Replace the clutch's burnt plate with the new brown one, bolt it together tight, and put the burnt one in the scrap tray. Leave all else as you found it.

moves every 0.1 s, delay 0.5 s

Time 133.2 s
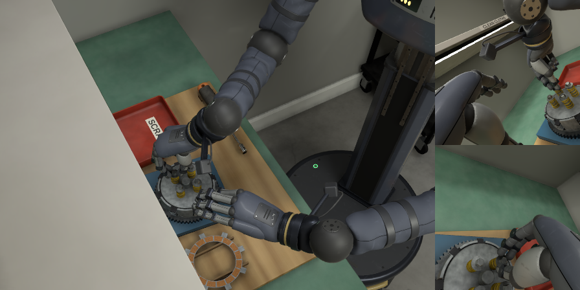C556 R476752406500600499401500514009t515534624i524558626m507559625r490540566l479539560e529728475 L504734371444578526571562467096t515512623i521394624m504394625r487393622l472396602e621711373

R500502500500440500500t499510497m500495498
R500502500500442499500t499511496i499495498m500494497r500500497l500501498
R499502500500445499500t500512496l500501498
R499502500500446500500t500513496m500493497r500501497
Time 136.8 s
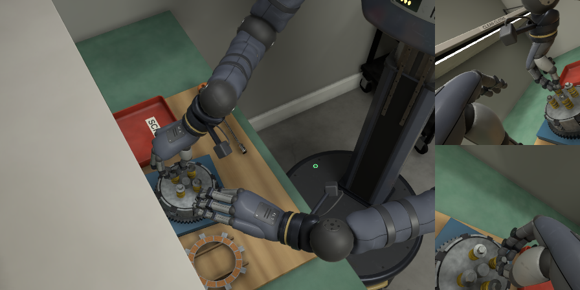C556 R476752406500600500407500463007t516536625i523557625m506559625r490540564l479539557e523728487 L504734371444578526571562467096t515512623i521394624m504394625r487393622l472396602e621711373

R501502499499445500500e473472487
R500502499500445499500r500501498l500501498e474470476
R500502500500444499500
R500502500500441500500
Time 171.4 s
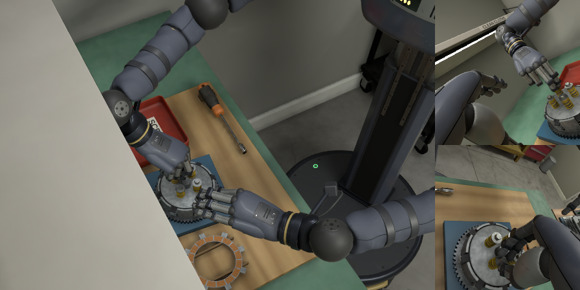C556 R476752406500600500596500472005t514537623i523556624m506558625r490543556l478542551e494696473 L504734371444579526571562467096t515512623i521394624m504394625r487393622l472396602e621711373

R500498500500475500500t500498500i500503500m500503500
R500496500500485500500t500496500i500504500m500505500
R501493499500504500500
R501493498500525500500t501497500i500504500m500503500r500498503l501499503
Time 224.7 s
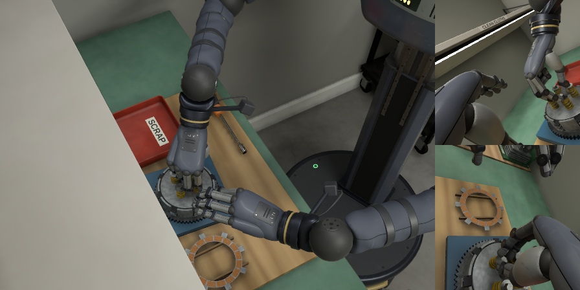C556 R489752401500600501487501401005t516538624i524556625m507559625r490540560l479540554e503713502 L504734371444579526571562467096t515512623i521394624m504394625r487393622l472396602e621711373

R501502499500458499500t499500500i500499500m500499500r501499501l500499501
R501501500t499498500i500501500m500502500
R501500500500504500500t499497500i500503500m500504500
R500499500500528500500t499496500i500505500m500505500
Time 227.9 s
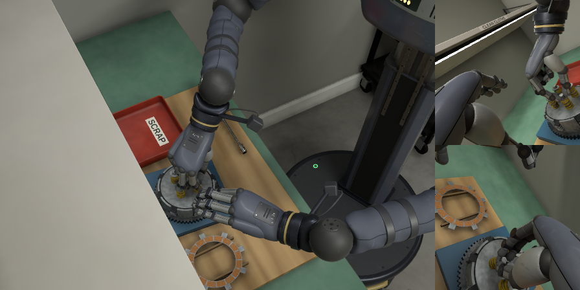C556 R489752400500600501455500411007t516535624i523556624m506558625r491540561l479540555e507717501 L504734371444579526571562467096t515512623i521394624m504394625r487393622l472396602e621711373

R500502500500441500500
R500502500500448499500t500513496m500492497r500501498l500501499
R500502500500461499500
R500502500500476500500
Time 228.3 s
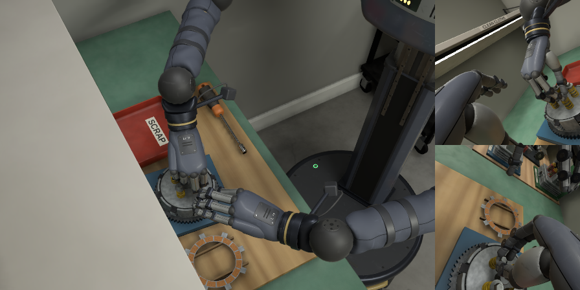C556 R489752401500600501529501404006t517536624i523556624m506558625r490541559l478541553e497707499 L504734371444579526571562467096t515512623i521394624m504394625r487393622l472396602e621711373

hold
hold
hold
R500500500500500500500
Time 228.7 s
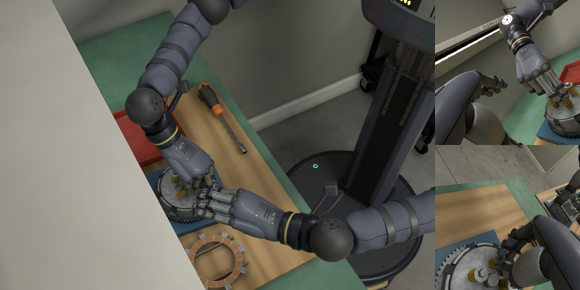C556 R489752400500600500588500452006t517536624i523556625m506558626r490542557l478542552e495701481 L504734371444579526571562467096t515512623i521394624m504394625r487393622l472396602e621711373

hold
hold
hold
hold
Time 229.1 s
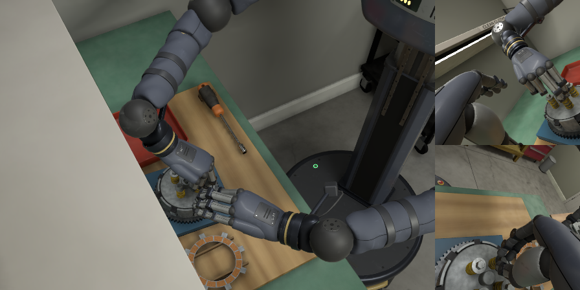C556 R489752400500600500596500471005t517536624i523556625m506558626r490542556l478542551e496699474 L504734371444579526571562467096t515512623i521394624m504394625r487393622l472396602e621711373

R500501500t499507498i500497499m500496498
Rt500501500i500501500m500500501
Rt500499500i500502500m500502500
Rt500497500i500503500m500503500
R500502500t500496500i500504500m500505500
Rt500496500i500504500
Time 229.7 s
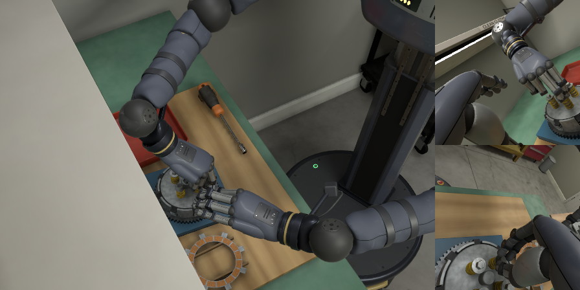C556 R489752400500600500596500471005t517536624i523556625m506558626r490542556l478542551e496699475 L504734371444579526571562467096t515512623i521394624m504394625r487393622l472396602e621711373

Ri500505501m500503500
R501500500
R501499500500506500500
R500498500500517500500m500501500r500500501
R500498500500532500500t500501500i500499500
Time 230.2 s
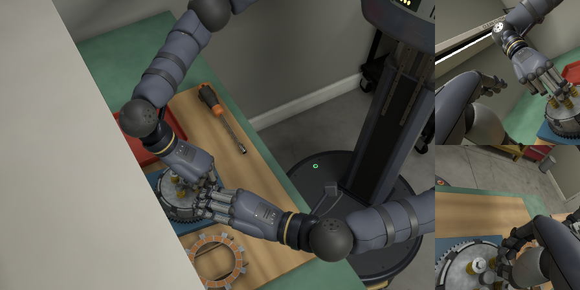C556 R489752400500600500596500471011t517534624i523558625m506561626r490542556l478542551e496699475 L504734371444579526571562467096t515512623i521394624m504394625r487393622l472396602e621711373

R500499501500548500500t499500500m500500499r500498503l500500503
R500500501500555500500i500500499r500498506l501498505
R500499501499554500500t498500500i500501500m500499500r500500505l501497506e508515543
R501499500499552500500m500499500r500500503
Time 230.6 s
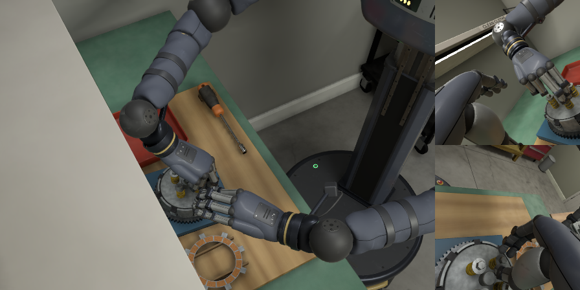C556 R489752400500600500595500468017t517531624i523563626m506564626r490542556l478542551e496700476 L504734371444579526571562467096t515512623i521394624m504394625r487393622l472396602e621711373

R501500499499551500500r500500502l500500502
R501500499500551500500r500500502l500500502
R501500499500553500500e523524500
R500500500500556500500r500500502
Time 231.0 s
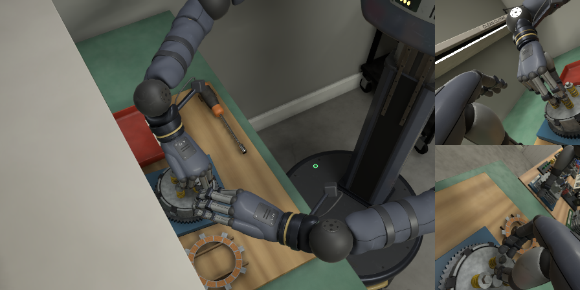C556 R489752400499600501559501419017t516531624i523562625m506564625r490541559l478542554e496705492 L504734371444579526571562467096t515512623i521394624m504394625r487393622l472396602e621711373

R500500500500558500500
R500500499500560500500
R500501499501561500500r500499501
R500501500501562500500t500501500i500499500m500499500
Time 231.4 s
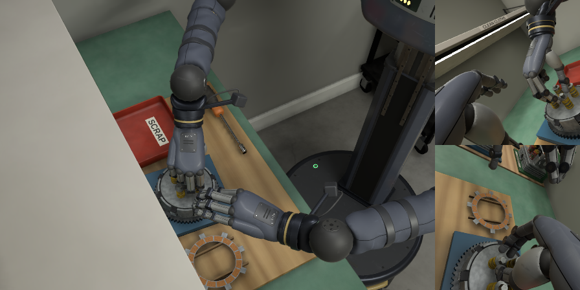C556 R489752400500600501488501401017t515531624i523563626m506563625r490541563l478540558e501711503 L504734371444579526571562467096t515512623i521394624m504394625r487393622l472396602e621711373

R502501500502554500500t500505500i500495500m500495500
R503503500502540500500i500495500e518499460
R502503500502517500500t500505500i500494500m500495500
R500502500501492500500t501503499i500498499m500499499
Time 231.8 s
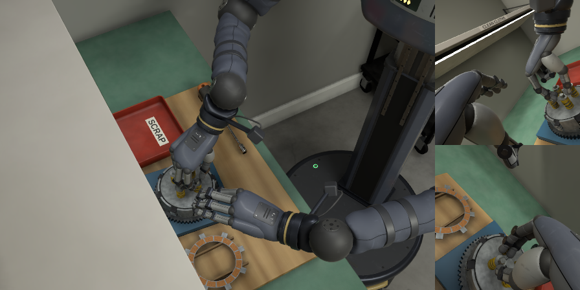C556 R489751400501600499419500442017t515531624i523563626m506563625r490541565l478539559e514723494 L504734371444579526571562467096t515512623i521394624m504394625r487393622l472396602e621711373

R500502501501468500500t501507497i500498498m500497498r500501498l500500499
R500503501501450499500i500499499r500500497l500500497
R500502500501441499500t500508498i500497500m500496499e467490552
R500502500500439500500t499507499r500500497
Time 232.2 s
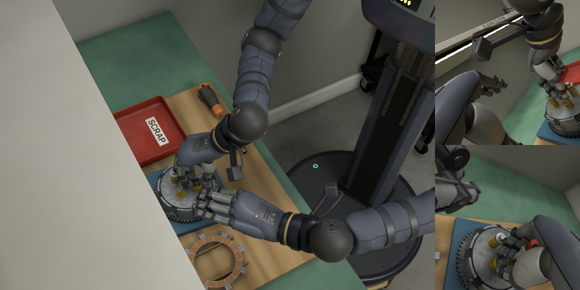C556 R489752400500600499401500514010t515534625i523559626m506559625r490540566l479539559e526726474 L504734371444579526571562467096t515512623i521394624m504394625r487393622l472396602e621711373

R500502500500439500500l501501498
R500502500500440499500
R500502500500443499500t500509497i499498499m499495498r499501498
R500502500500447500500t500510497i499497499m499494498l500500499
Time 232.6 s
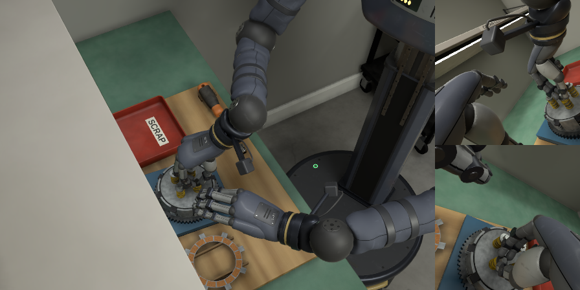C556 R489752400500600500403500478007t516536624i523556624m506559625r490540564l478539558e521726484 L504734371444578526571562467096t515512623i521394624m504394625r487393622l472396602e621711373

R500502500500449500500t500511496r500501498l500500498
R499502500500450499500t500512496i499496498m500493497r500501498
R499503500500451499500t500513496i499495498r500501498l500501498
R499503500500448500500t500514495i499494498m500492496r500501498
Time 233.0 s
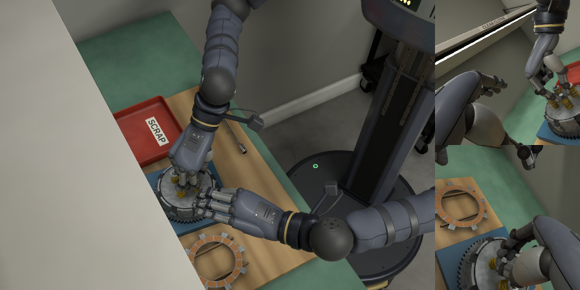C556 R489752400500600500455500411006t516536624i524555625m507559626r491540562l479540555e506717501 L504734371444579526571562467096t515512623i521394624m504394625r487393622l472396602e621711373

R500503500500443500500
R500502499500446499500t499507498i499497499m500496498
R500502499500457499500t500499500i500500499m500499500r500500501l500499501
R500501500500479499500t500498500i500502500m500501500
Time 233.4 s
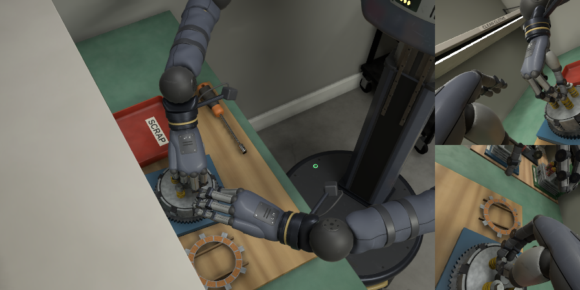C556 R489752400500600501527501404005t517537624i523555625m506558626r490541559l479540553e497706499 L504734371444579526571562467096t515512623i521394624m504394625r487393622l472396602e621712373

R500500500500505500500t499497500i500503500m500503500
R500499500500529500500t499496500i500504500m500505500
R500499501500547500500t499496500i500504500e498511547
R500500501500555500500i500503500
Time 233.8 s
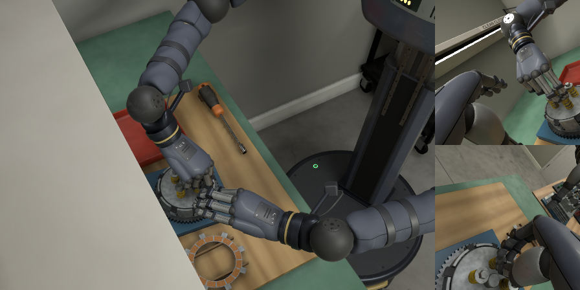C556 R489752400500600500586500449004t517537624i523555625m506558626r490542557l478541552e495701482 L504734371444579526571562467096t515512623i521394624m504394625r487393622l472396602e621712373

R502499500499554500500t499498500r500500502l501500502e511519542
R502499499499551500500t499499500i500502501e518524531
R501500499499551500500
R500500499500551500500t499500500r500500502l500500502
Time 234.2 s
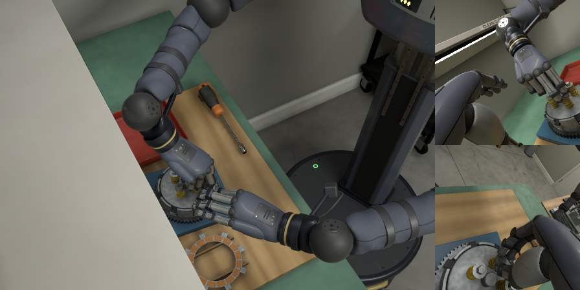C556 R489752400500600501586501448010t518534624i523558625m506561626r490542559l478540553e495701482 L504735371444579526571562467096t515512623i521394624m504394625r487393622l472396602e621712373

R500500500500553500500e524524500
R500500500500556500500r500500502
R500500500500559500500t499500500r500500502l500500502
R500500499500560500500
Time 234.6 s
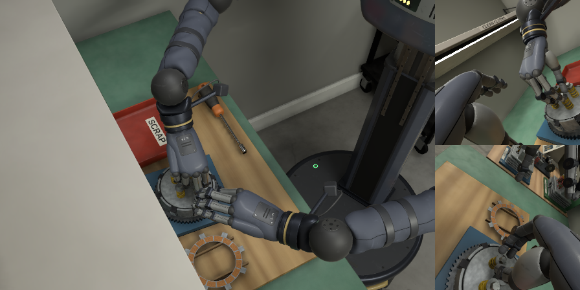C556 R489752401500600501525501403016t517531624i523561625m506563626r490542560l479540555e499709499 L504734371444579526571562467096t515512623i521394624m504394625r487393622l472396602e621712373

R501501499501561500500r500500502
R501501500502562500500i500499500m500498499r500498503l501499502
R501501500502553500500t500504500i500495500m500494499
R502502499502540500500e517498461
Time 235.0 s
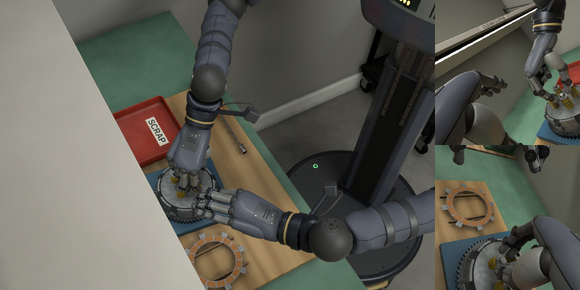C556 R489752400500600500450500413016t516531624i523562625m506563626r490542562l478540556e508718500 L504734371444579526571562467096t515512623i521394624m504394625r487393622l472396602e621711373

R501503500501517500500t500504500i500495500m500496500
R501502500501492500500t500504500m500501500
R500502501501468500500t501503499i500498499m500498499r500500499
R500502500501450500500t501507498i499496499m500497499r500500498l500500498
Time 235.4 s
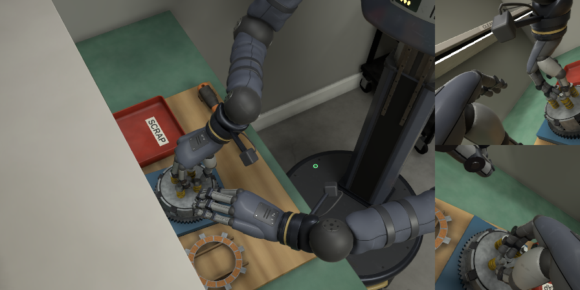C556 R488752400501600499401500484016t515531624i523562625m506562626r490541565l478540558e523727482 L504734371444579526571562467096t515512623i521394624m504394625r487393622l472396602e621711373

R500502500501441500500t501508497i499496498m500496498r500500497e468490553
R500502501500438500500t500510497i499496498m500495498r500500497l500500497
R500502501500438499500t500511497i499496498r500500497
R501502501500440499500t500512497i499496499m500494498r500500497l501500498
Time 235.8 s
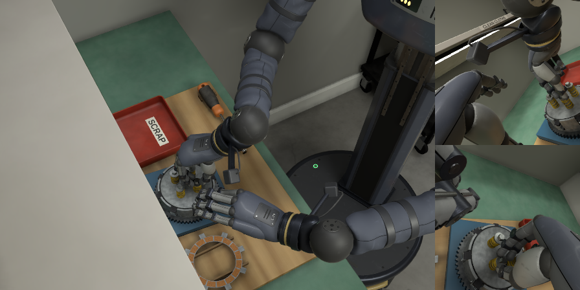C556 R489752400500600499401500512009t515534624i524557626m506558625r490540566l479539560e527727475 L504734371444578526571562467096t515512623i521394624m504394625r487393622l472396602e621711373

R500502500500442500500t500512496i499495498m500493497r500500497l501501498
R500502500500445500500t500513495i499494498m500492497r500500497l501501498
R500502500500448500500
R500502501500449499500r500501497l500500498
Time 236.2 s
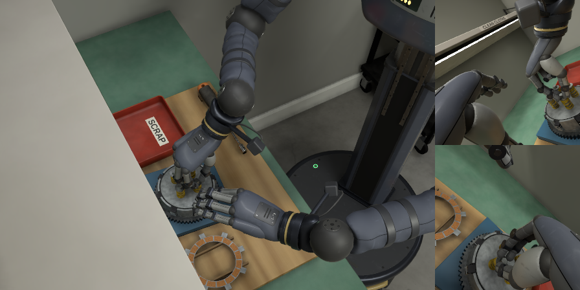C556 R489752400500600500421500438006t517535624i523555624m506558625r490540564l479539557e515723494 L504734371444578526571562467096t515512623i521394624m504394625r487393622l472396602e621711373

R499502501500448499500
R499502500500445499500
R499502500500442500500t499513496r499501499l500501498
R500502500499448500500
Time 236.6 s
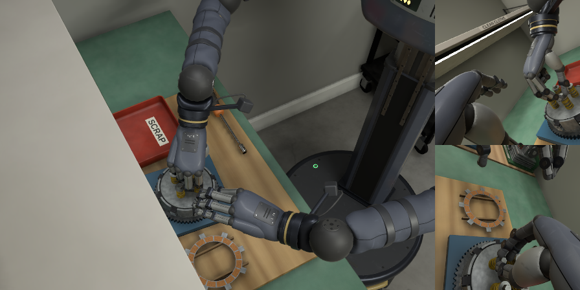C556 R489752400500600501493501400006t517536624i523555624m506558625r491540560l479540555e501711502 L504734371444579526571562467096t515512623i521394624m504394625r487393622l472396602e621711373

R500502500499460499500
R499502500500476499500r500501499l500501499
hold
R500502500500497500500
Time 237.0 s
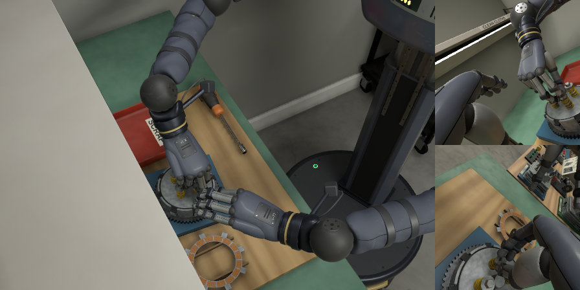C556 R489752400500600501563501422005t517536624i523555625m506558625r491541558l479540553e496704491 L504734371444579526571562467096t515512623i521394624m504394625r487393622l472396602e621711373

hold
Rt499512496i499495498r500501500
Rt499505498i500498499m500497498
R500501500t500499500i500501500m500501500r500499500
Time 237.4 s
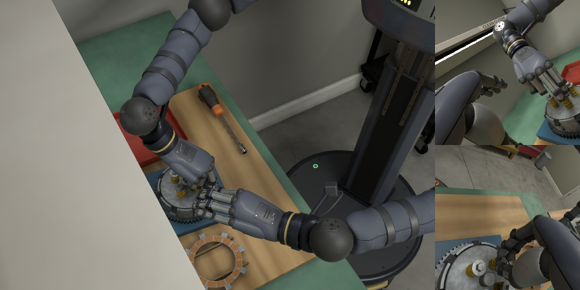C556 R489752400500600500595500469005t517536624i523555625m506558626r490542557l478541551e496699475 L504734371444579526571562467096t515512623i521394624m504394625r487393622l472396602e621711373

R500500500500508500500t500498500i500502500m500502500r500499500
R500499500500520500500t500497500i500503500m500503500
R500499500500536500500t500497500i500504500m500504500
R500499500500550500500
R500499501499555500500t500499500i500504500m500502500r500499502l500499501
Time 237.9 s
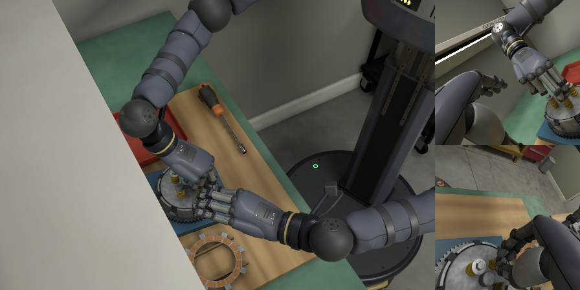C556 R489752400500600500596500471006t517535624i523555625m506558625r490543556l478542551e496699474 L504734371444579526571562467096t515512623i521394624m504394625r487393622l472396602e621711373

R501499501499554500500t499499500i500503501r500499506l500499503e513520541
R501499500499553500500t498499500i500503501l501498506e518523530
R501500499500552500500
R501500499500552500500r500500502l500499502
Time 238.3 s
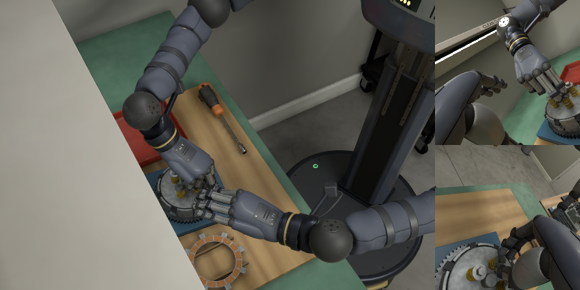C556 R489752400500600501584501445012t517532624i523558624m506561625r490542556l478542551e496702482 L504735371444579526571562467096t515512623i521394624m504394625r487393622l472396602e621711373

R501500499500554500500r500500502l500500502e526526496
R500500500500557500500
R500500499500559500500r500500502
R500500499501561501500r500500502l500500502
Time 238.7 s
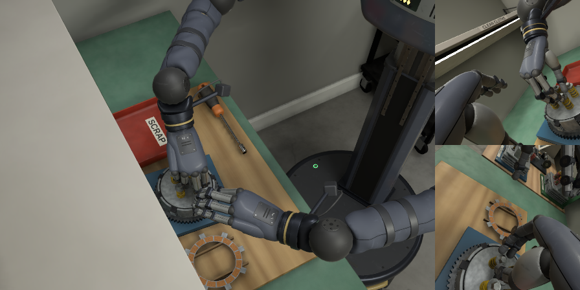C556 R489752401500600500520500402016t516531624i523562625m506563625r490541561l478540554e500710500 L504734371444579526571562467096t515512623i521394624m504394625r487393622l472396602e621711373

R501501499501561500500
R501501499501560500500t500502500i500497500m500497500
R502502500502549500500t500504500i500495500m500495500
R502503500502535500500i500495500m500495500
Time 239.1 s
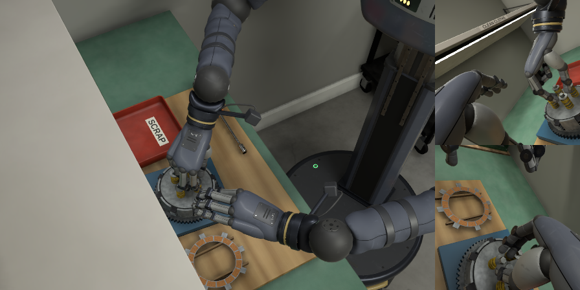C556 R489751401501600500445500417017t515531624i523562625m506563625r490541564l479540557e510720499 L504734371444579526571562467096t515512623i521394624m504394625r487393622l472396602e621712373

R501502500501510500500t500503500i500496500m500496500e502497490
R501501500501484500500t500503500m500499500
R500502501501461500500t501500500
R500502500501447500500t500504499i500497499m500497499
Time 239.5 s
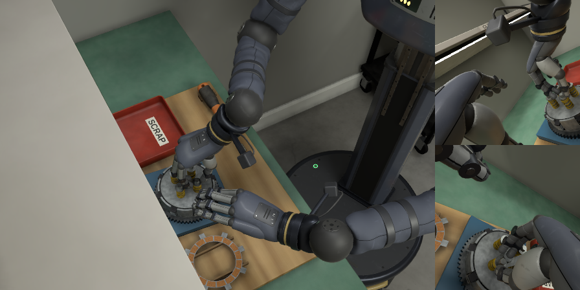C556 R488751400500600498401500489016t515531624i523562625m506562625r490541565l478540559e525728480 L504734371444579526571562467096t515512623i521394624m504394625r487393622l472396602e621712373

R501502500500440500500t500508497i499496498m500496498r500500497l501500498e467489552
R501502500500438499500t500510497i499496498m500495498
R501502501500438499500t500511497i499495499m500494498l501500497
R501502501500439499500t500511497i499495499r500500497
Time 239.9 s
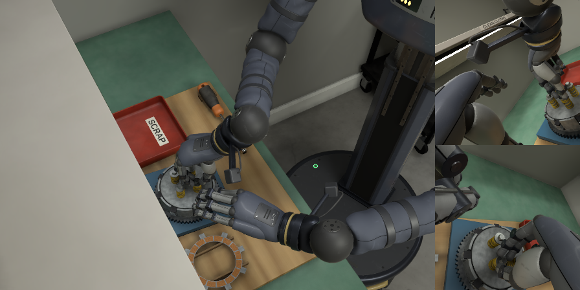C556 R489752400500600499400500508009t515534624i524557626m506558626r490541566l478540559e527727475 L504734371444578526571562467096t515512623i521394624m504394625r487393622l472396602e621711373

R501502500500442500500t500512496i499495498m499493497l500500498
R501502500500446500500t500513496i499494498m499491496r500500497l500500498
R500502501500448499500
R500502501500448499500r499500497l500501498
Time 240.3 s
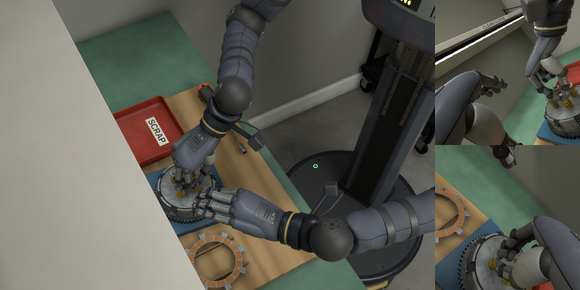C556 R489752400500600500426500433006t517535624i523555625m506558625r490541563l479540558e515723495 L504734371444578526571562467096t515512623i521394624m504394625r487393622l472396602e621711373

R500502500500446499500
R500503500500442500500t499512496r500501498l500501498
R500502500500443500500
R500502500500454499500e497482456
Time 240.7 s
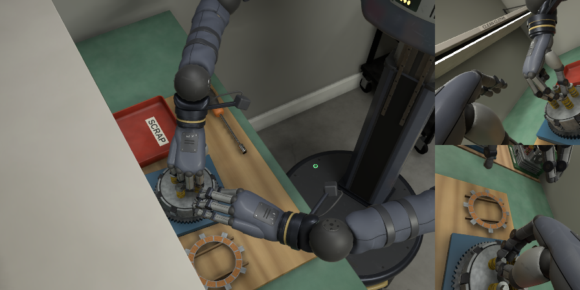C556 R489752400499600500500500400005t517536624i523554625m506557626r491541560l479540555e501711502 L504734371444579526571562467096t515512623i521394624m504394625r487393622l472396602e621711373

R499501500500471499500t499508498i499496499m500495498
R499500500500497500500t500502500i500499500m500499500
R500499500500522500500t500499500i500501500m500501500
R500500500500543500500t500498500i500503500m500503500
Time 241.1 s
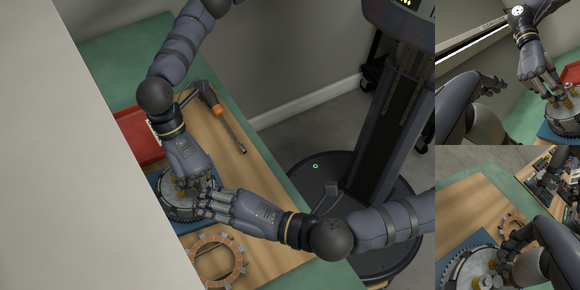C556 R489752400499600500571500429004t517536624i523554625m506557626r490541558l478541553e496704488 L504734371444579526571562467096t515512623i521394624m504394625r487393622l472396602e621711373

R499500500500555500500t500497500i500504500m500504500
R501500500500558500500t500496500i500505500m500504500e510519547
R502499499499558500500t500498500i500504500e527533533
R501500499499557500500i500503500e534538520
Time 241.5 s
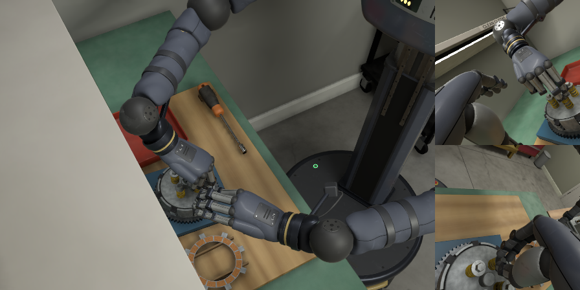C556 R489751400500600500593500463005t517536624i524554625m506557626r490541557l478541552e495700477 L504734371444578526571562467096t515512623i521394624m504394625r487393622l472396602e621711373

R500500500500557500500t499500500i500503500m500501499r500498503l500500503
R500500500500558501500r500499506l500499503e532528496
R500500500500559501500t499504500i500497500m500495499r500499508l500498507
R500501500500561500500t499505500
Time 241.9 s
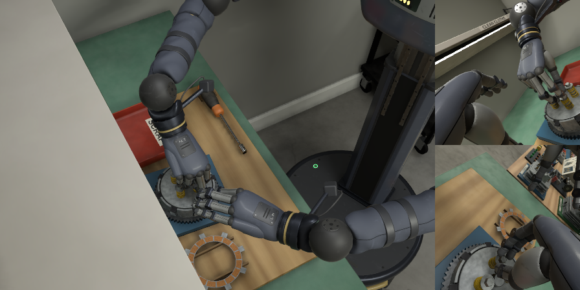C556 R489751401500600501546501411012t517532624i524558625m506561626r490541557l478541552e497706495 L504734371444579526571562467096t515512623i521394624m504394625r487393622l472396602e621711373

R500502499501562500500t499505500i500496500
R501502499501562500500t500502499i500499500m501500500
R501502499502560500500t501506498i500498499m500499499r500501499l501500499
R501502499502549500500t502511496i499496498m500496498r500500497l501500497e522498452
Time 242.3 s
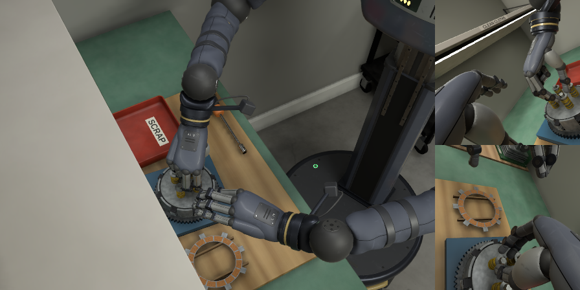C556 R489751400500600500465500406016t516531624i524562625m506563625r491540560l478540554e510720500 L504734371444579526571562467096t515512623i521394624m504394625r487393622l472396602e621711373

R501502498502534500500t503514495i499495498m500495497
R501501499501509500500t504513496m500494498r500500497l501500497
R500501499501485500500r500500497l501501497
R500502499501462500500m499493497
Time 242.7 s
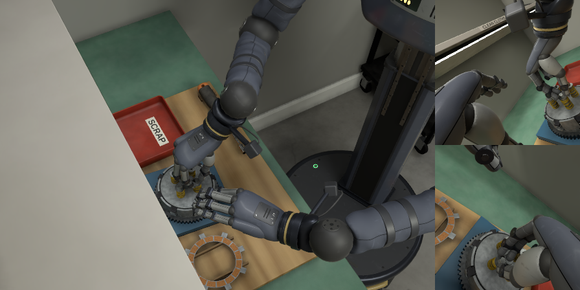C556 R489751401500600499405500468008t514535625i524558625m506558625r490540566l478539559e527729485 L504734371444579526571562467096t515512623i521394624m504394625r487393622l472396602e621711373

R500502498501447499500r499500497l500500498e473499547
R500502498501440499500r499500497l500500498
R501502498501438499500
R501502498500437500500
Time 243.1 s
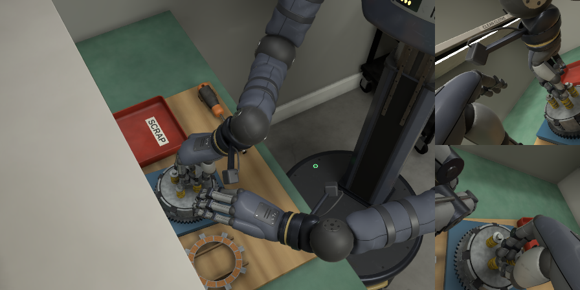C556 R489752401500600499401500516005t512537623i523556624m506558625r491540563l479539556e533729472 L504734371444578526571562467096t515512623i521394624m504394625r487393622l472396602e621711373

R502502498500438499500t502512496m500496498r500501498l500501499
R502502499500440499500
R502502499500442499500
R502502499500444500500t501512496m501495497r500502499l500501499e471471488
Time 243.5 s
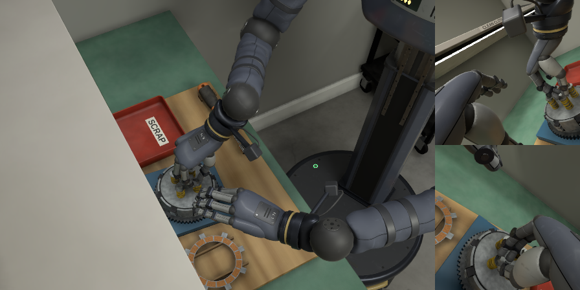C556 R489752401500600500412500452005t514537624i523556624m505557624r490540559l479539553e523728489 L504734371444579526571562467096t515512623i521394624m504394625r487393622l472396602e621711373

R502502499500444500500e472468478
R501502500501443499500
R501502501501441499500
R502502500500446499500
